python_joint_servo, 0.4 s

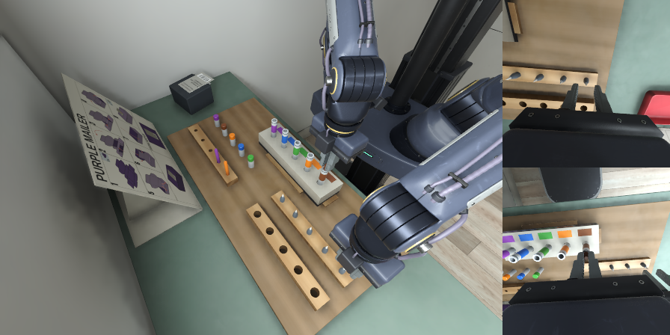R joints -40 41 3 90 -19 65 56, 403 67 148, 0 0 -100, 6 100 0, 8. L joints -1 35 -3 88 -22 58 7, 517 248 87, 0 0 -100, 6 100 0, 30. Torso joints 467. Camera 742 252 611, -33 -50 -80, -80 59 -4
right.servo_j([-0.692, 0.711, 0.052, 1.570, -0.323, 1.126, 0.976])
right.gripper.move(0.008)
left.servo_j([-0.015, 0.615, -0.057, 1.543, -0.380, 1.004, 0.114])
left.gripper.move(0.030)
torso.move(0.467)

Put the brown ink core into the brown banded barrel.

right.servo_j([-0.691, 0.720, 0.050, 1.581, -0.326, 1.107, 0.979])
right.gripper.move(0.026)
